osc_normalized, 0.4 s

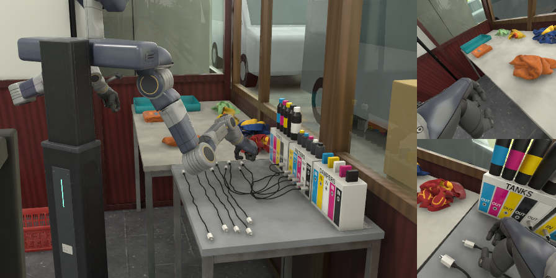R 532 -348 38, 29 25 -92, 65 -76 -1, 7, tips 17 31 107, 18 63 108, 6 43 74, -10 40 66, -21 39 59. L 451 266 195, 11 -23 -97, -91 -42 0, 7, tips 18 -31 106, 18 -63 108, 7 -44 74, -10 -40 66, -21 -40 59. Base. Camera -1259 -1146 692, 84 46 -28, 48 -88 0

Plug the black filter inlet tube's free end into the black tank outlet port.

[0.007, 0.001, -0.032, -0.009, 0.005, 0.050, 0.84, 0.000, 0.000, 0.000, 0.000, 0.000, 0.000, 0.000, 0.000, 0.000, 0.000, 0.000, 0.000, 0.000, 0.000, 0.000, 0.000, 0.000, 0.000, 0.000, 0.000, 0.000, 0.86, 0.000, 0.000, 0.000, 0.000, 0.000, 0.000, 0.000, 0.000, 0.000, 0.000, 0.000, 0.000, 0.000, 0.000, 0.000, 0.000, 0.000, 0.000]
